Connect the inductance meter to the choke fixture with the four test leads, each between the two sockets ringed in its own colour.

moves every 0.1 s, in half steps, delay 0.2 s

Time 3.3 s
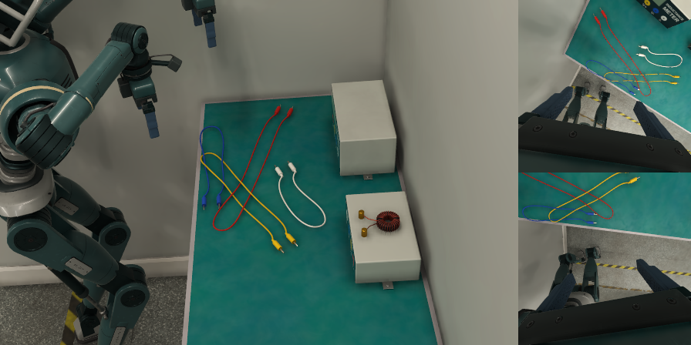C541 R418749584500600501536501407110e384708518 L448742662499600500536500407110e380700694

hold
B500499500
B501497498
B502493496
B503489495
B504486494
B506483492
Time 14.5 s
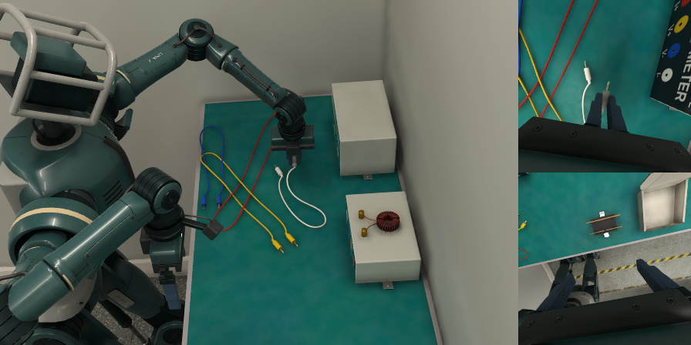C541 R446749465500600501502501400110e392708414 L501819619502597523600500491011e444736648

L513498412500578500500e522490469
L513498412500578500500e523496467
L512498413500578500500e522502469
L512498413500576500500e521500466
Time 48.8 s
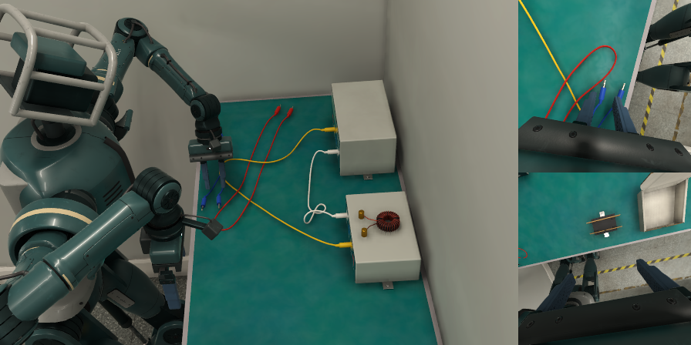C541 R446749465500600501502501400110e392708414 L448825606502594466400500494030e396746674

L502540497
L501532498
L500516500
L499506502502500501500
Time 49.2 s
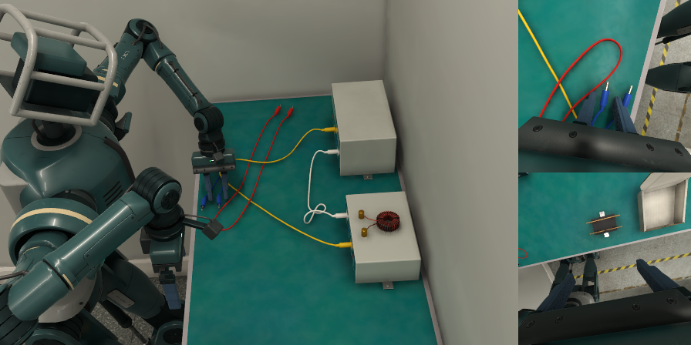C541 R446749465500600501502501400110e392708414 L448834605502594466400500494030e403747673

hold
L500500500500500500470
hold
hold
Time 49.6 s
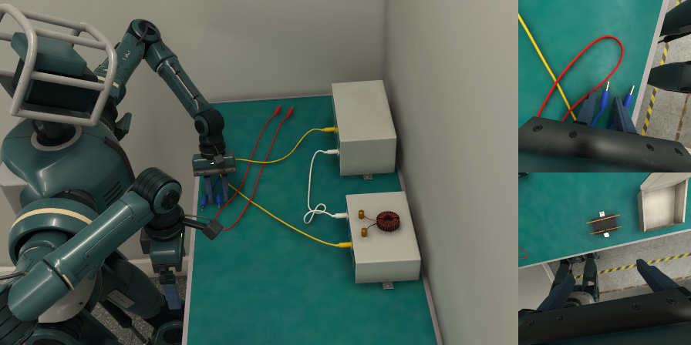C541 R446749465500600501502501400110e392708414 L448835605501594467400499494030e403747673

hold
hold
hold
hold
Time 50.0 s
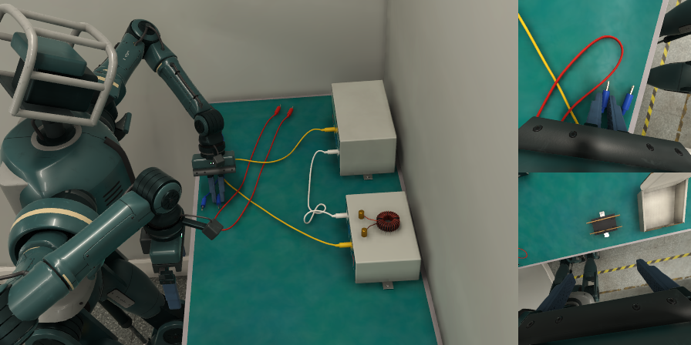C541 R446749465500600501502501400110e392708414 L448835605502594466400500494011e403747673

hold
L502470501500498500500
L508442506500494500500
L532426525500476500500
L557430547500454500500
L581454566500436500500
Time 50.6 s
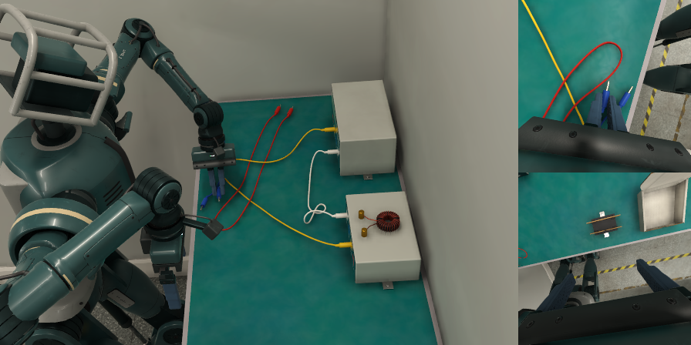C541 R446749465500600501502501400110e392708414 L450827606503594467400500490010e400746674

L592482574500426500500
L594498578500424500500
L595500581500422500500
L595500581500422500500
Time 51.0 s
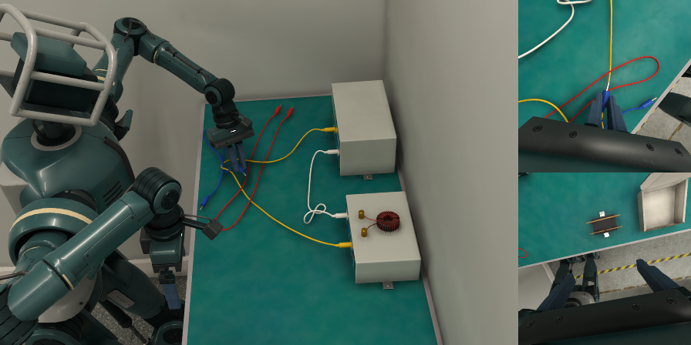C541 R446749465500600501502501400110e392708414 L466819620517594472416499446010e396746674

L592502581502422501500
L593502580503426500500
L594504575500428500500
L593508565500440500500
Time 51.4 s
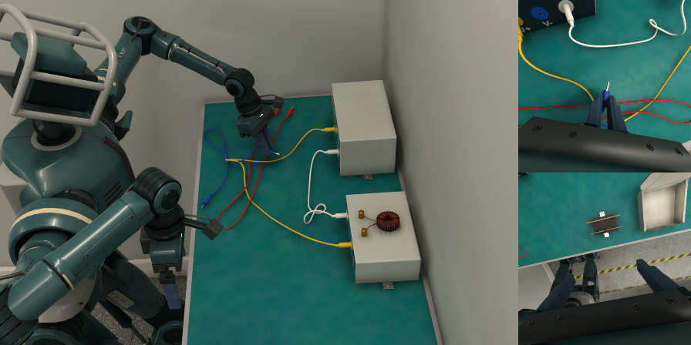C541 R446749465500600501502501400110e392708414 L488820638530595488463500407010e405744672

L594514551500452500500e581496468
L589522533501468498500e581498464
L581526520501482498500
L566526510
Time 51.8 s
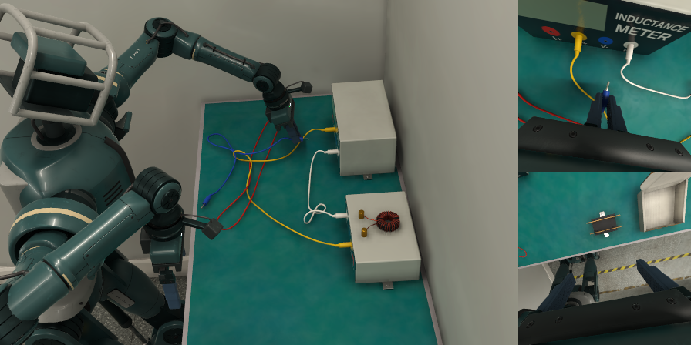C541 R446749465500600501502501400110e392708414 L508823649532595499498499400010e421744666

L552522502500498500500
L530512499
hold
hold
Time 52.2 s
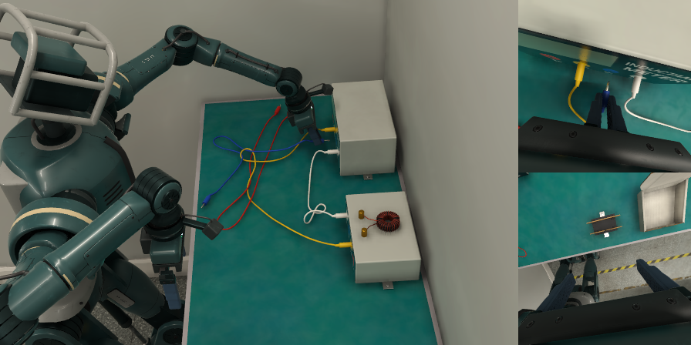C541 R446749465500600501502501400110e392708414 L519827651532595500502499400010e432747660

hold
L512498501502500501500
L523496502502498501500
L526498501
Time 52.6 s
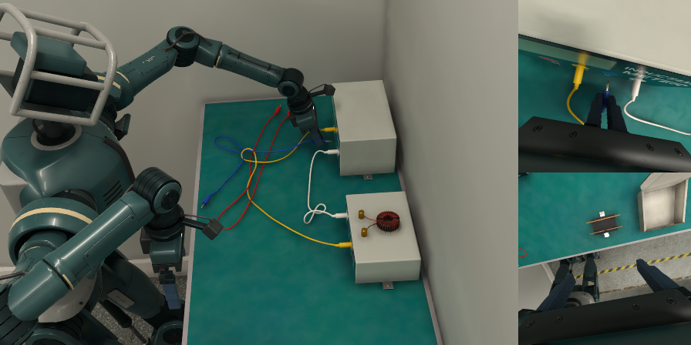C541 R446749465500600501502501400110e392708414 L519827651532595500502500400010e432747660

L523500502
L522500500501500498500
L524498500
L527498499501500496500
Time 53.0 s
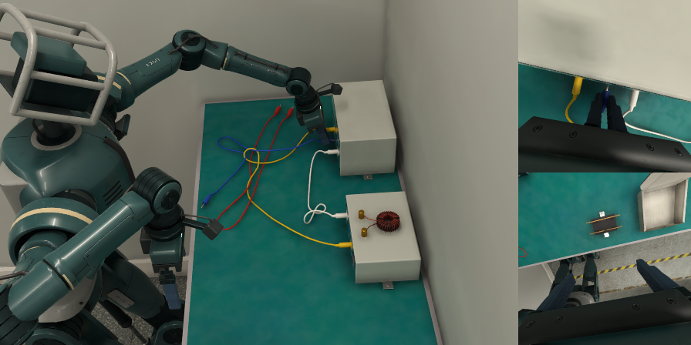C541 R446749465500600501502501400110e392708414 L524827651531595501502500400010e436748657

L529498501
L529496501500500493500
L517496500
L507496500499500494500
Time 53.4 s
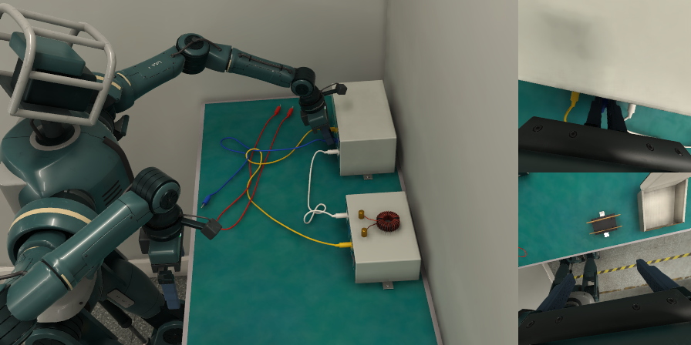C541 R446749465500600501502501400110e392708414 L526827651531595501502500400011e439749654

L496498499500500497500
L493498500
hold
hold
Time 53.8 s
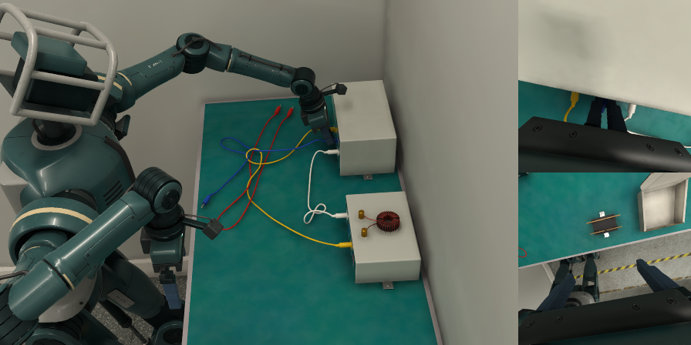C541 R446749465500600501502501400110e392708414 L526827651532595501502500400011e438749655

L498498499500500500500
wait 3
L500500500
hold
hold
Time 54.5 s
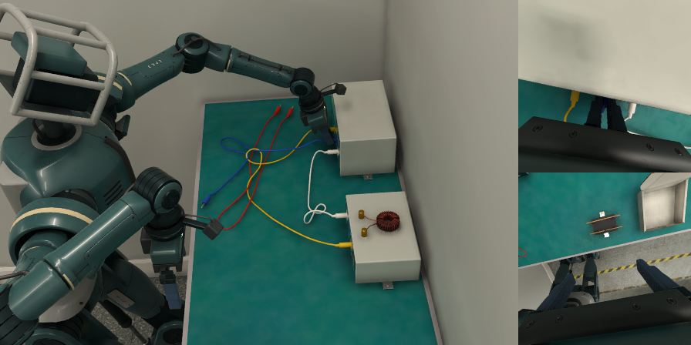C541 R446749465500600501502501400110e392708414 L526827651533595501502501400010e438749655

hold
L500500500500500500510
L500500500500500500506
hold
hold
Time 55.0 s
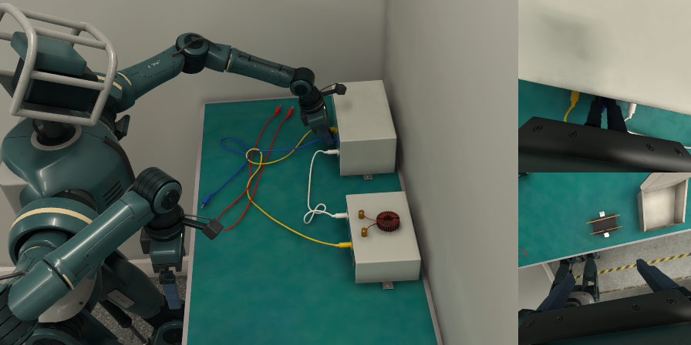C541 R446749465500600501502501400110e392708414 L526827651532595501502500400012e438749655

L498500499500500500508
L493482500
L486456500500500500514
L462442488500516500500
L430448468500540500500
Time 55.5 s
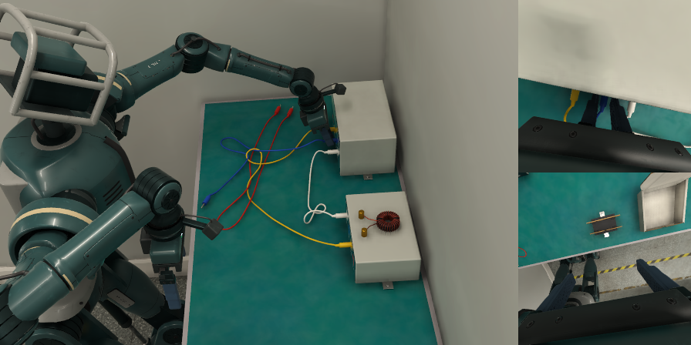C541 R446749465500600501502501400110e392708414 L526826651532595501502500400025e437749655

L407464452500560500500
L395482441500572500500
Re500500500 L393496437500576500500e423496537
L391502436500578500500
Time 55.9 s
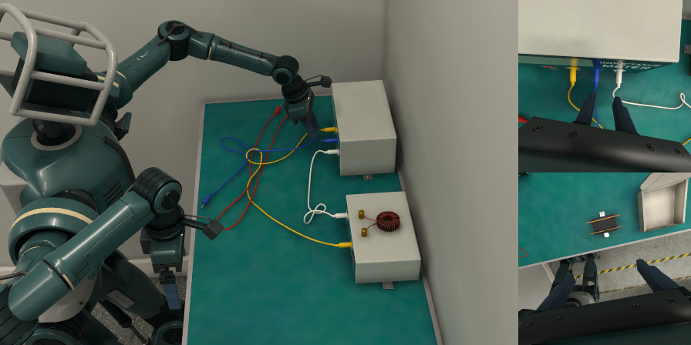C541 R446749465500600501502501400110e392708414 L513815645532595493478501402030e424744665

L391504436498578499500
L390506438499578502500
L389510439499580502500
L389512439499578502500
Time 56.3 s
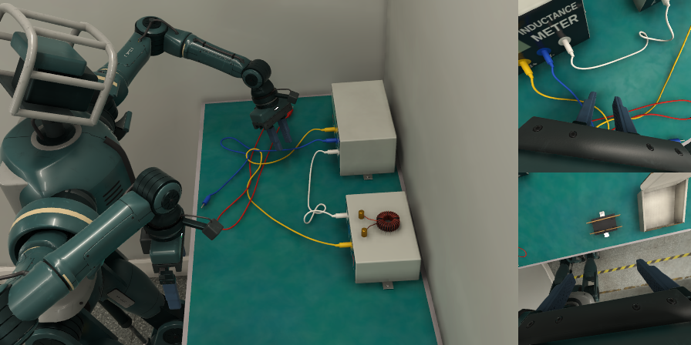C541 R446749465500600501502501400110e392708414 L491815632525594478430501428030e409744671

L386516440499578502500
L388516441499578502500
L388520444499576502500
L391522446500574500500
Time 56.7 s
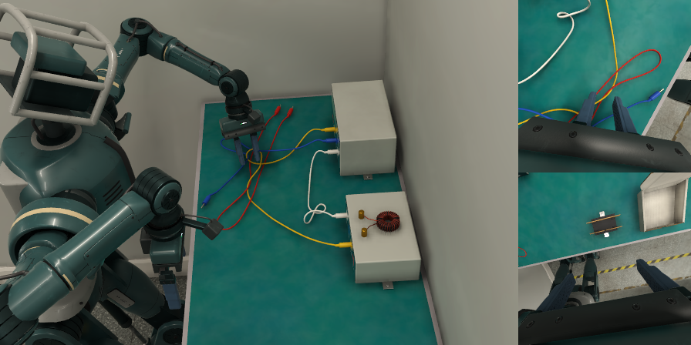C541 R446749465500600501502501400110e392708414 L465817618506594467401501483030e398746674

L407520455500564500500
L431516466499548502500
L460510480499528502500
L484506491499512502500
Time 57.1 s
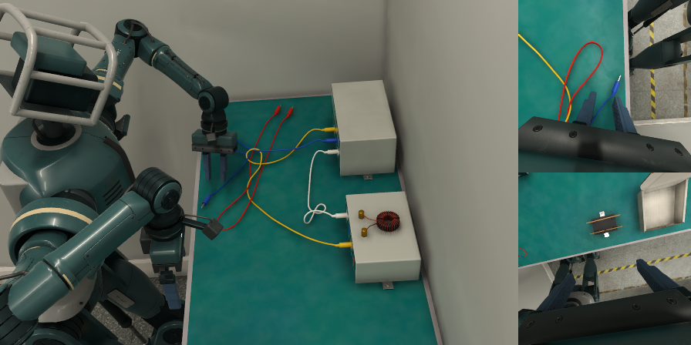C541 R446749465500600501502501400110e392708414 L444821608490594468405501532030e396747674

hold
L500500500
hold
L498510499
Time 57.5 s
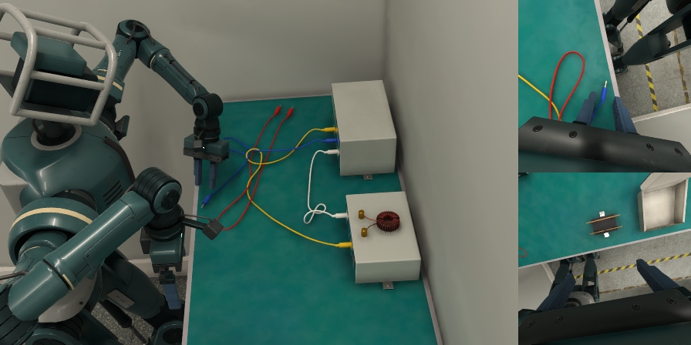C541 R446749465500600501502501400110e392708414 L440822606486594468408500540030e397747674

L498528496500498500500
L498542496e521502498
L498546499503498500500
L500540497501498498500
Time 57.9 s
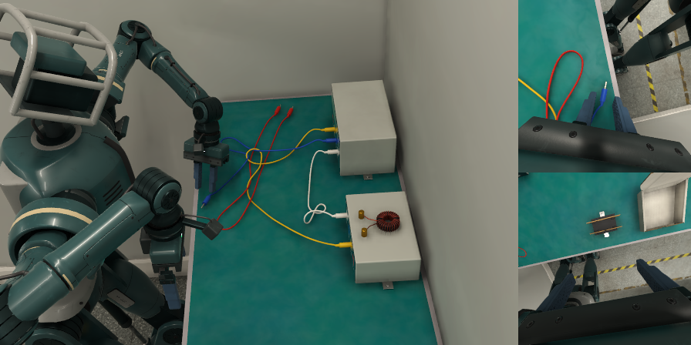C541 R446749465500600501502501400110e392708414 L440826606486594468408500539030e398748674

L498534499500498500500
L500522500
hold
hold
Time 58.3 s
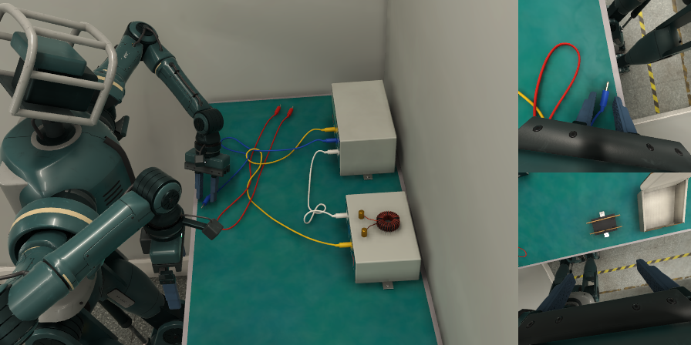C541 R446749465500600501502501400110e392708414 L440834605487594468408500538030e402749673

L500500500500500500470
hold
hold
hold
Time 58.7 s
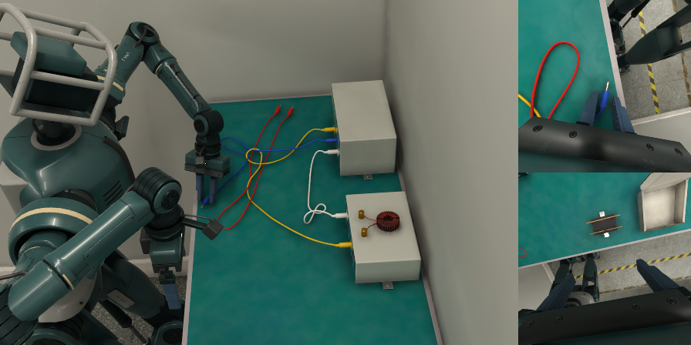C541 R446749465500600501502501400110e392708414 L440835605487594468408500538016e402749673

hold
hold
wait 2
L500472500
L505444496500494500500
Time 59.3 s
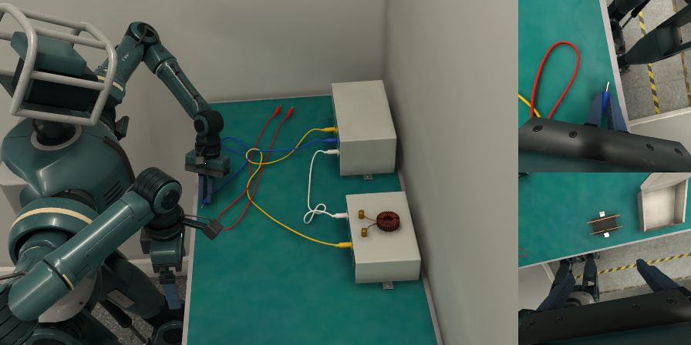C541 R446749465500600501502501400110e392708414 L440835605487594468408500538011e402749673

L527428479500476500500
L551430462500456500500
L572452450500440500500
L581480444500430500500e570492483
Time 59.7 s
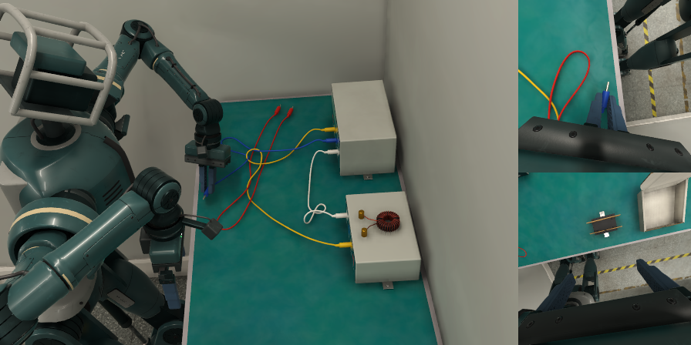C541 R446749465500600501502501400110e392708414 L443823603491594467404500528011e400747673

L583496444498426499500e583490472
L583500444498426499500e583494468
L581500444500426500500
L582498445500424500500
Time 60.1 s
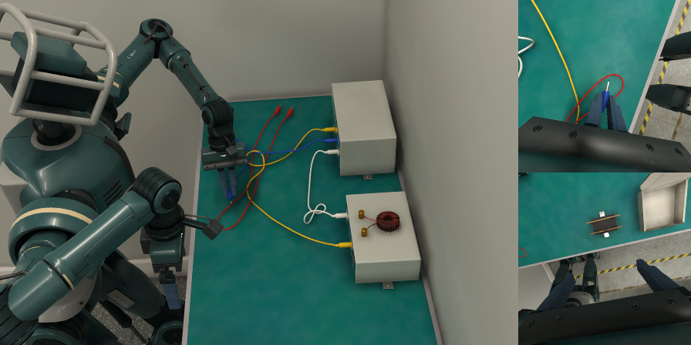C541 R446749465500600501502501400110e392708414 L460819591507594467402500479011e413746670

L582498445498424499500
L581500447498426499500
L581500447499426502500
L580500448499426502500
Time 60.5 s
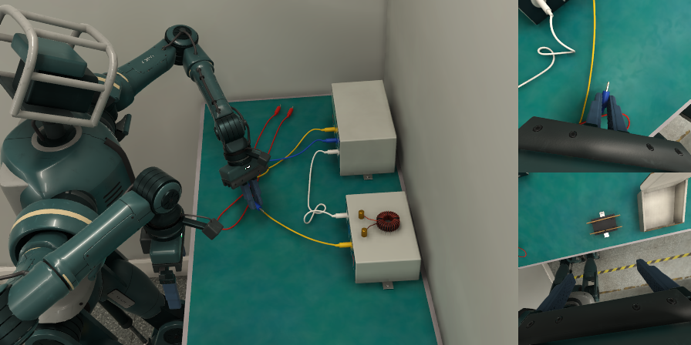C541 R446749465500600501502501400110e392709415 L479819578525594477431501427011e436747657

L582502450498426499500
L584504454500430497500
L586510460500442500500e553510417
L587516470500456500500e542510422
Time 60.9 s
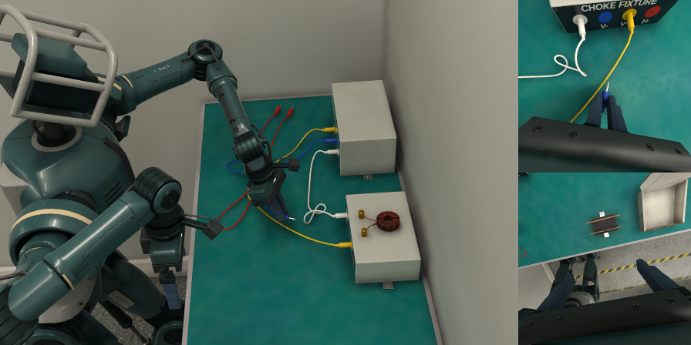C541 R446749465500600501502501400110e392709415 L496820568532594493476500403011e451750640

L583522482498470499500e530514436
L577526491498482499500
L564522499
L549520500500498500500
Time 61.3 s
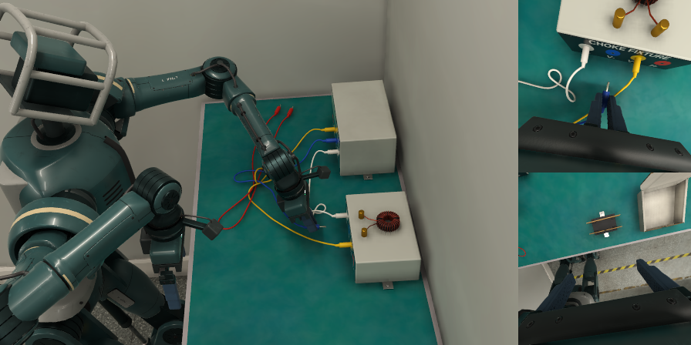C541 R446749465500600501502501400110e392708414 L514824563533594500501500400011e458752625

L528512502
hold
L500500503
hold
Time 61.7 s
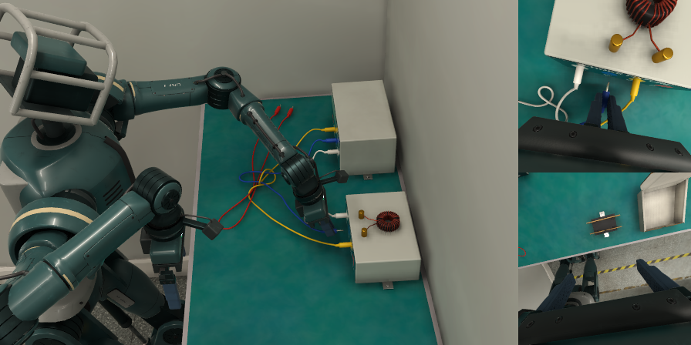C541 R446749465500600501502501400110e392708414 L520827563533594501502500400011e459755621

hold
hold
L512498501
L523498502498498499500
L527500499
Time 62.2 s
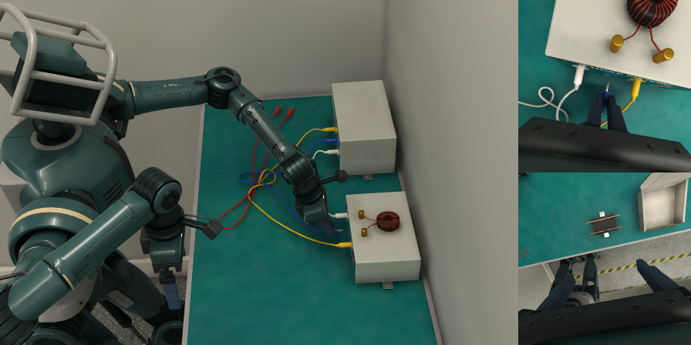C541 R446749465500600501502501400110e392708414 L520827563533594501501500400011e459755622

L524500500
L524498500501500498500
L526498501501500496500
L529498501
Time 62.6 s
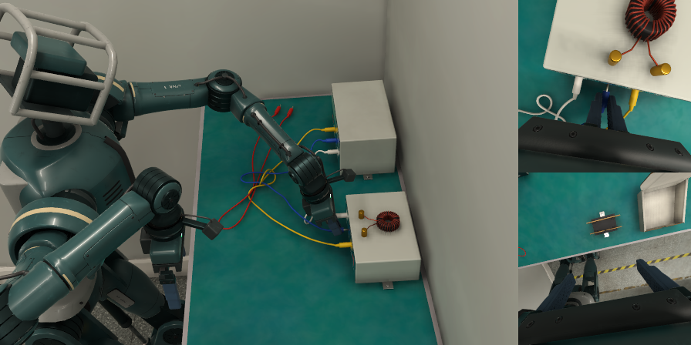C541 R446749465500600501502501400110e392708414 L525827563533594500502499400011e460755619

L530498502500500493500
L530498502
L519498501
L509498501498500496500
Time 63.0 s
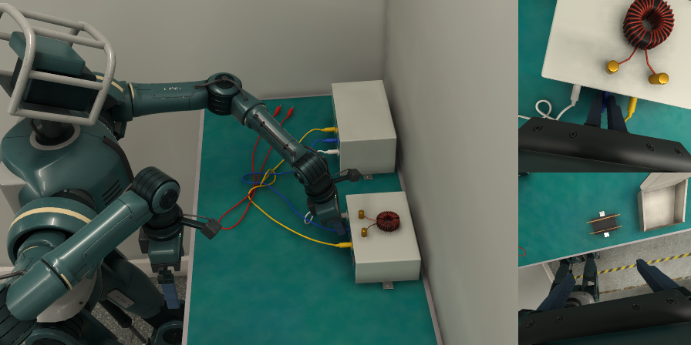C541 R445749465500600501502501400110e392708414 L528827563533594501502500400011e460756616

L497498500500500497500e498492510
L496498499e500488507
L496498499e500494503
L496498499500500500500
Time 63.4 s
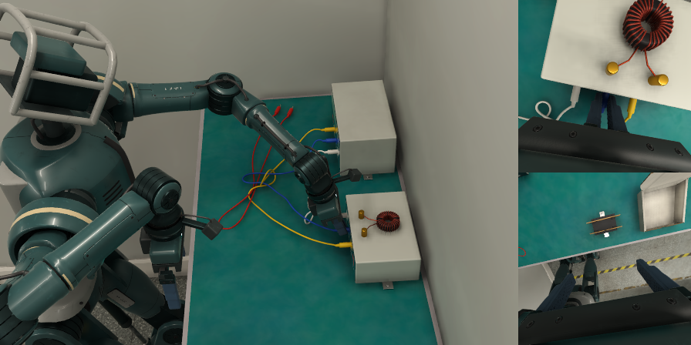C541 R446749465500600501502501400110e392708414 L528827563533594501502500400011e460756617

hold
L500498500
hold
hold
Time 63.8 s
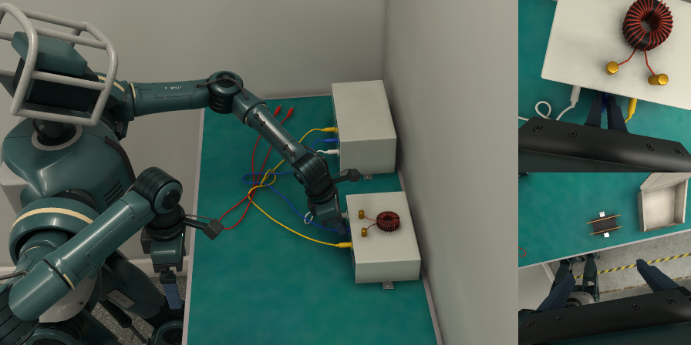C541 R446749465500600501502501400110e392708414 L528827563534594501502500400011e460755617

hold
L497500500500500500510
L497500500500500500506
hold
hold
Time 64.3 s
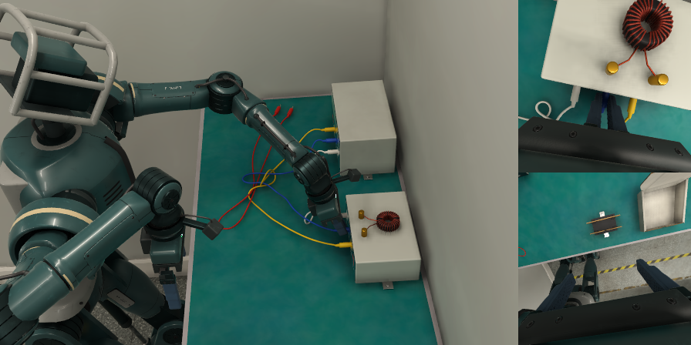C541 R446749465500600501502501400110e392708414 L528827563534594501502500400016e460755617

L500498500500500500509
L494476501
L485448504498498499509
L476440537498490499500
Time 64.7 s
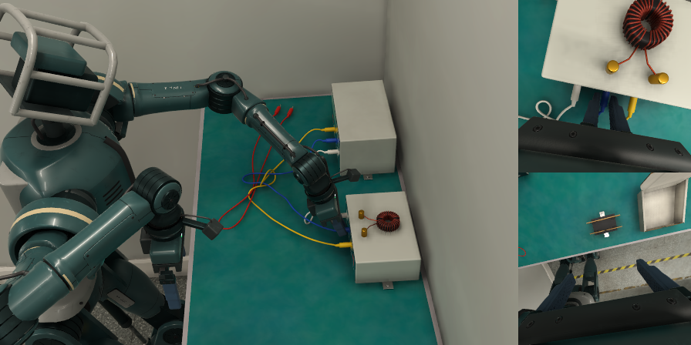C541 R446749465500600501502501400110e392708414 L527827563534594501502500400021e460755617

L472452583500478500500
L471472619502468501500e465472585
L472488631500464500500
L472498634500464500500
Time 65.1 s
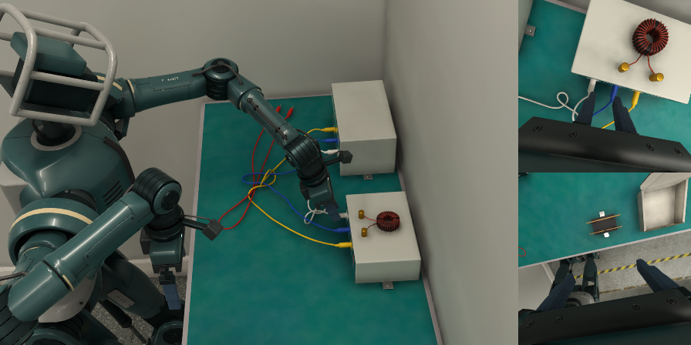C541 R446749465500600501502501400110e392708414 L522815575534594504512500401030e455748632

L474500635500464500500
L475500634500464500500e449494567
L475502634499464502500e444490563
L473504633499464502500
